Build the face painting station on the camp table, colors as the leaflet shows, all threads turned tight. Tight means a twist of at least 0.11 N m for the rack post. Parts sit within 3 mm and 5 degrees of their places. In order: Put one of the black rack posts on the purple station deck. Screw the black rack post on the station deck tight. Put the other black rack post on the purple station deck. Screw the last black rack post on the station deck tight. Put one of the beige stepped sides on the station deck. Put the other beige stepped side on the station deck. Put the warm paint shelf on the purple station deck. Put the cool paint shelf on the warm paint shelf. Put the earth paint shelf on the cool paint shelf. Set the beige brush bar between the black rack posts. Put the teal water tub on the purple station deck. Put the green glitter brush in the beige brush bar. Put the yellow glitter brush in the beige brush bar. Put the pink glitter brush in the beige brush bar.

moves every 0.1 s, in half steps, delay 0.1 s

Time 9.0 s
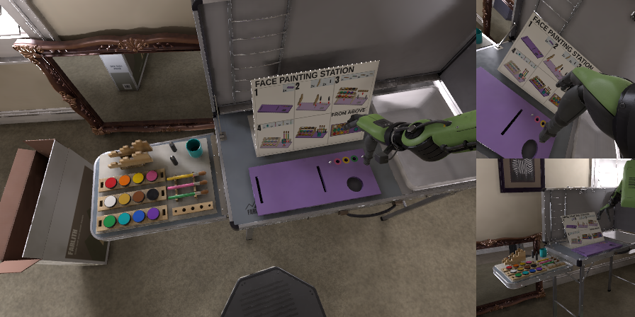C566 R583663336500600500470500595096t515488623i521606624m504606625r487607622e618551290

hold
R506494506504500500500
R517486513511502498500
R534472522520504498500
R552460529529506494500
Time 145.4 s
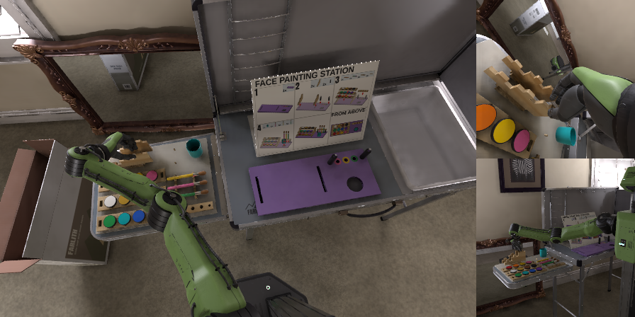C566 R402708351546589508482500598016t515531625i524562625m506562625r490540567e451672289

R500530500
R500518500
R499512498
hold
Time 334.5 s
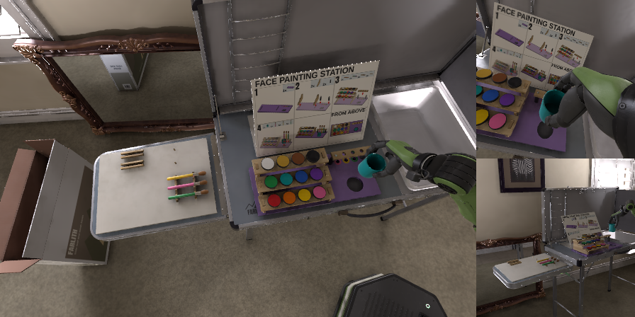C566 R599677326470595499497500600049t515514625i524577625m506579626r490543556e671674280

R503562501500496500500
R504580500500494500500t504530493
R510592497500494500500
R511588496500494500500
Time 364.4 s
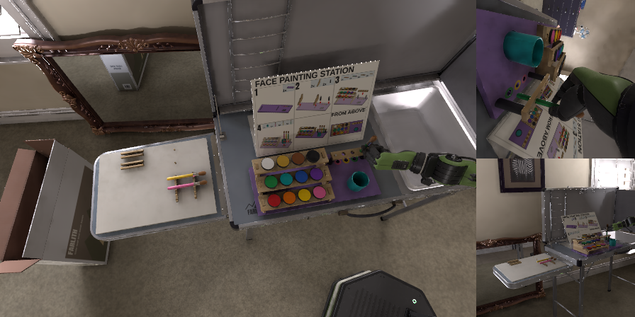C566 R606694348465542584407497463001t515535624i516556625m506545563r490543556e712655295

R497510499500504500500
R499510498
R499510498500502500500
R499508498
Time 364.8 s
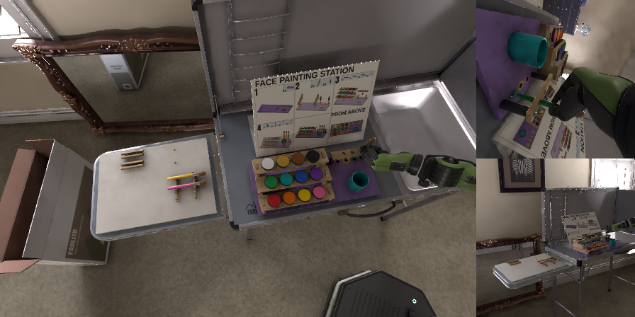C566 R605696348467542585406497465001t515535624i516556625m506545563r490543556e711658293

hold
hold
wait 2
R503500501
hold
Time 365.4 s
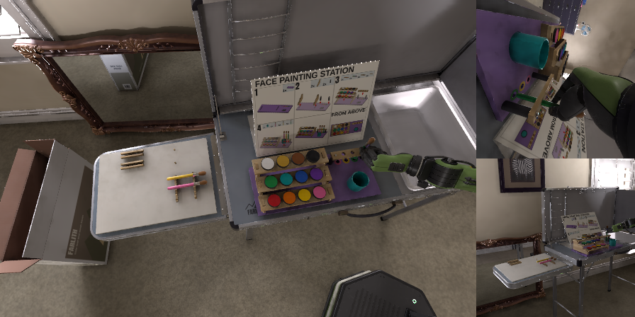C566 R605697348468542585406497466001t515535624i516556625m506545563r490543556e710659292

hold
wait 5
R500502500
R500506500
R499508498
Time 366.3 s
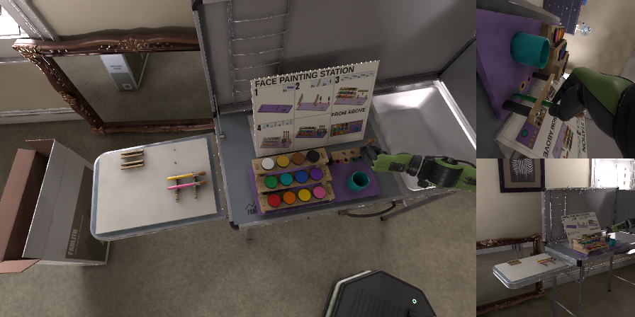C566 R606697349468542585406497466001t515535624i516556625m506545563r490543556e710659292

R499508498
R500506500
R500506500500502500500
R500506500
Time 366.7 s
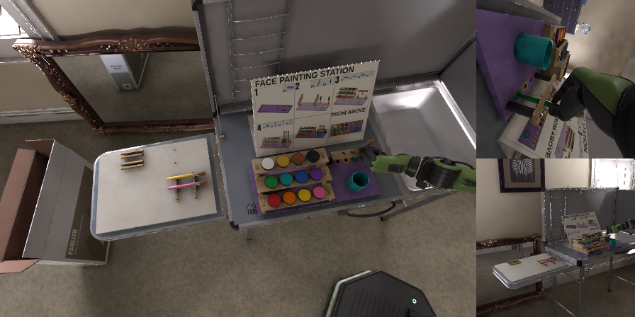C566 R606698349468542585406497466001t515535624i516556625m506545563r490543556e710661291

R499508498
R500506500
R500504500
R500502500
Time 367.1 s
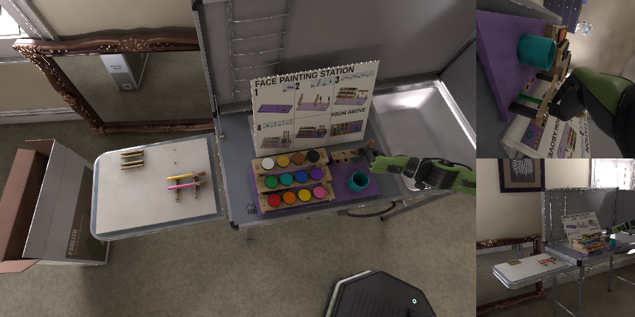C566 R606700349468542585406496467001t515535624i516556625m506545563r490543556e709662290

hold
hold
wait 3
R499504498
R499506498
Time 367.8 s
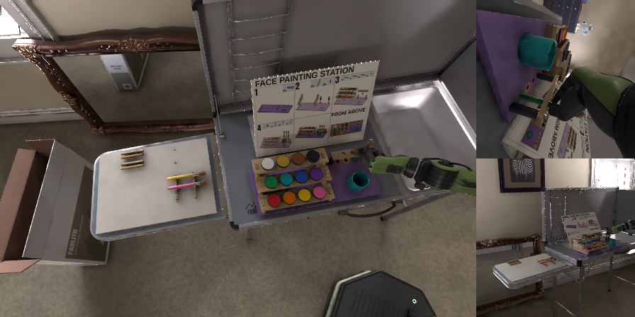C566 R606700348468542585406496467001t515535624i516556625m506545563r490543556e709662290

R500506500500502500500
hold
R500502500
hold
hold
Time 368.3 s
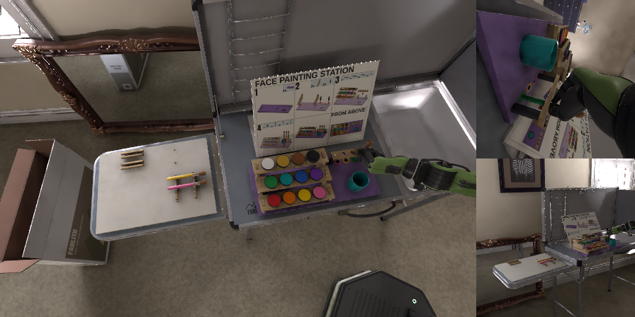C566 R605701348469542585405496467001t515535624i516556625m506545563r490543556e709663289

hold
Rt501508497i501492497
Rt501500500i500499500
Rt500498500i500501500
Rt500497500i500503500
Rt500497500i499504500
Rt501495500i499507500m500500502r500499502
Rt501495501i499508500m500501504r500499505
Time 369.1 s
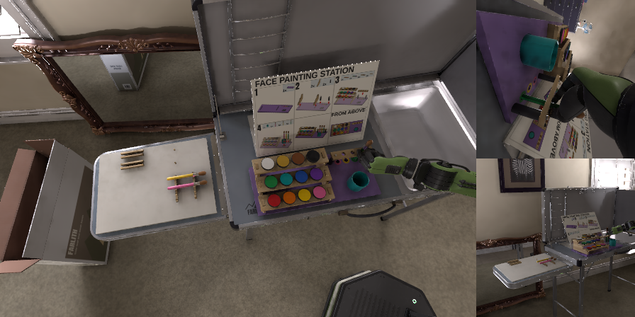C566 R606701348469542585405497468005t514531624i516558625m506545563r490543556e709663289

Rt501495501i499507500m500499507r500499505
Rt501496501i499503500m500499504r500499505
Ri500499500m500498505r500499505
R501498497t502498500m500499504r500498504
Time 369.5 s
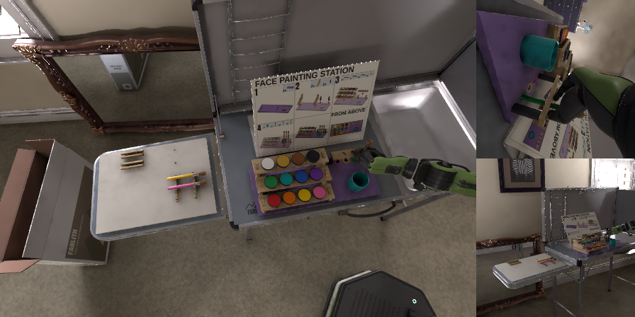C566 R606701348469542585405497468014t514527624i515567625m506544569r490542561e709663289

R503494493499498498500t502498500r500499503
R507484484498498497500m500500502
R512470474496498493500m500501502
R514448468494500490500t500502500
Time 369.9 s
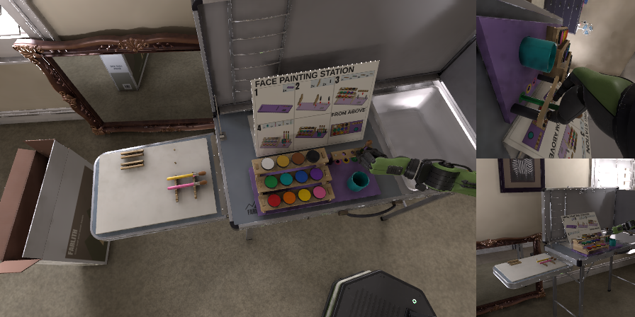C566 R606700347469543585406498467014t516525624i515565625m507543573r490540566e710661290

R511426472494502490500t499504500
R506416483495504491500
R501420495494510494500
R501438509492518502500
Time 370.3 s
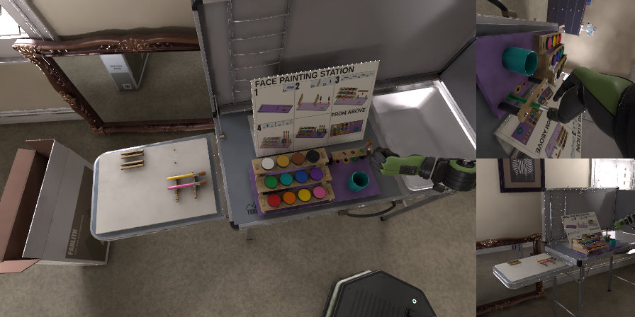C566 R609687342473548583405503468012t515528625i515565625m507544574r490541566e714644301

R502464522487524510500
R505484532484528516500
R507494535482530517500
R506498534483530519500
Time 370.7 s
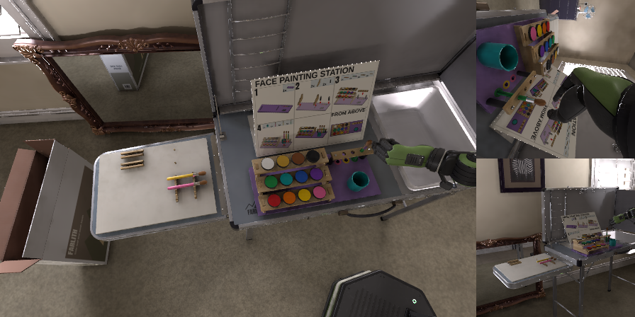C566 R609678345483554582402495483011t515528624i515565625m507544574r490541566e713635306

R503498533483530519500
R504498530483530519500
R503498528483528519500
R502498527484528521500
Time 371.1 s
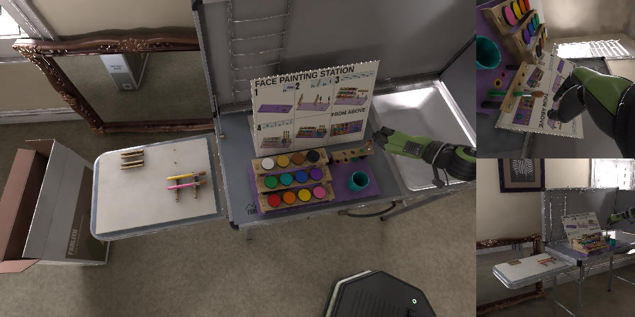C566 R611678352492563577402481506011t515528624i515565625m507544574r490541566e711640305

R502498527483528522500
R504498526483528522500
R503498524484528521500
R503500524484528521500
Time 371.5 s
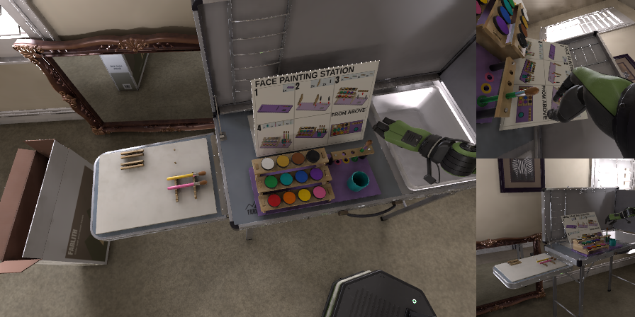C566 R612678357497571570409468528011t515528624i515565625m507544574r490541566e709644304

R502500522483528522500
R501500521484526524500
R500500519484526524500
R501500521486526523500
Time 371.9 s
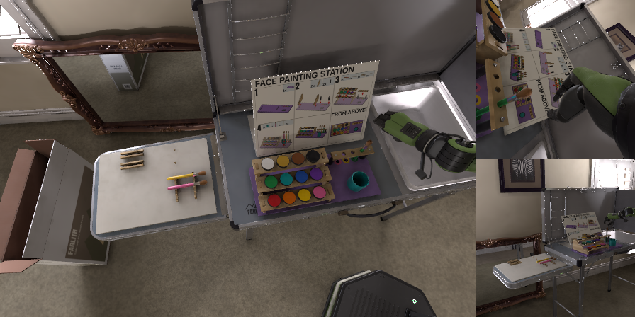C566 R613679361498579562423460549011t515528624i515565625m507544574r490541566e706649303

R500500519486528523500
R499500517484526524500
R499502514484526524500
R499502514484526524500
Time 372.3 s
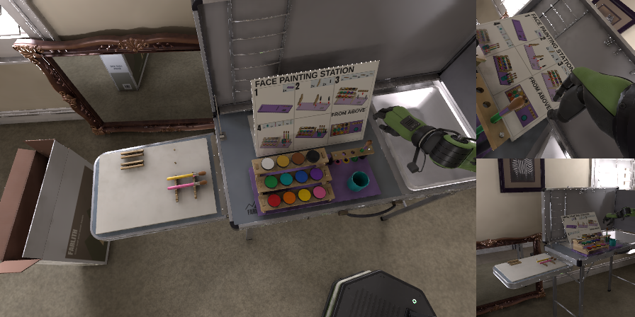C566 R613680365495585553441455567011t515528624i515565625m507544574r490541566e701653302

R499500514484528524500
R498502513484526524500
R496502512486526523500
R496504512484526524500
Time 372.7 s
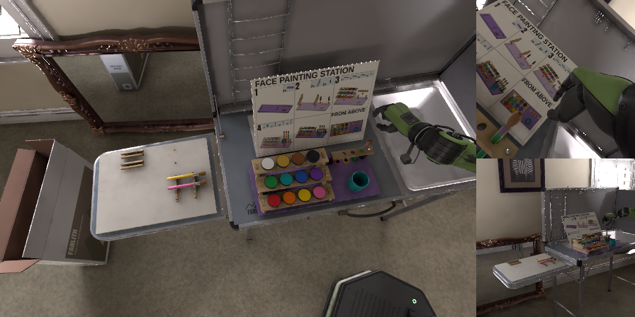C566 R612681367489589544463455581011t515528624i515565625m507544574r490541566e697656301

R494504510485526525500
R495504508485526525500
R494502506487526524500
R494504506486526523500
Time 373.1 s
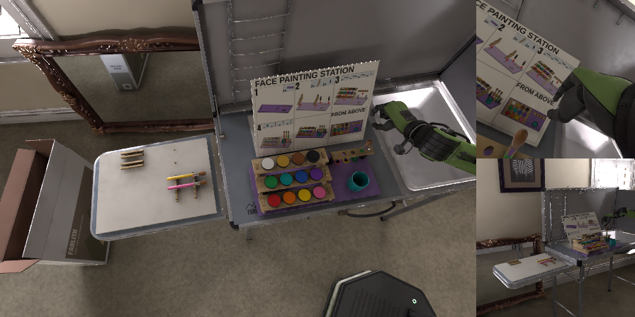C566 R611682369481591537487460591011t515528624i515565625m507544574r490541566e692659300

R492504507486528523500
R489504504484528524500
R489504504485528525500
R489504502487526524500
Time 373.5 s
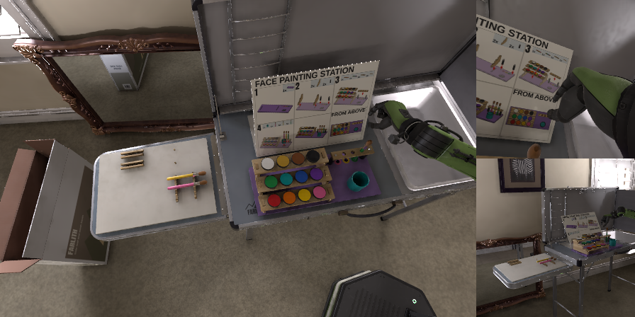C566 R609683370472591532511470595011t515528624i515565625m507544574r490541566e686662299

R491504501486526523500
R490504499488522519500
R490504499490518515500
R495502499493510509500
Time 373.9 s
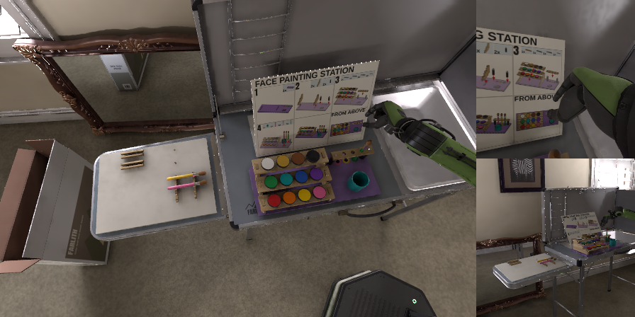C566 R606684370463588529532483593011t515528624i515565625m507544574r490541566e680664298

hold
R500498500
R500498500500500500500
hold
B503500503
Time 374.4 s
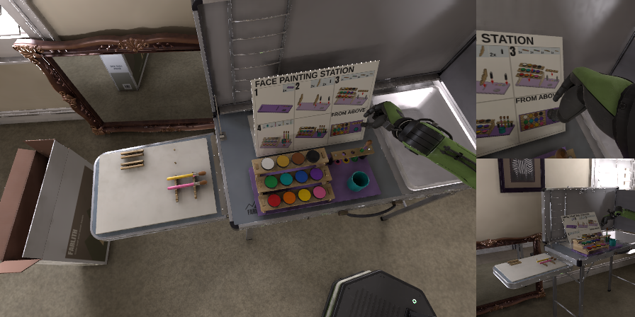C566 R605684370461588528537487592011t515528624i515565625m507544574r490541566e678664298

B511500511
B523501525
R494502501 B536502542
R489504502 B547503557
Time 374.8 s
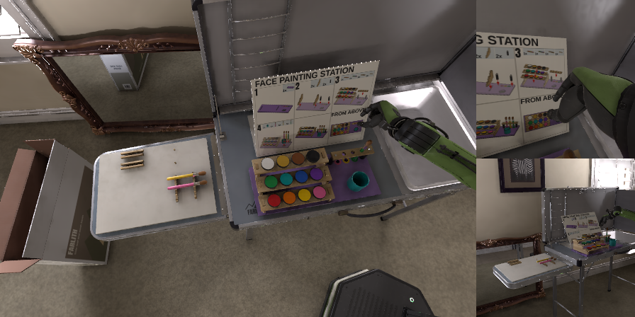C566 R599684370460587528536487592011t515528624i515565625m507544574r490541566e673664300

B556504565
R495500499 B562505572
B567506575
B569506575
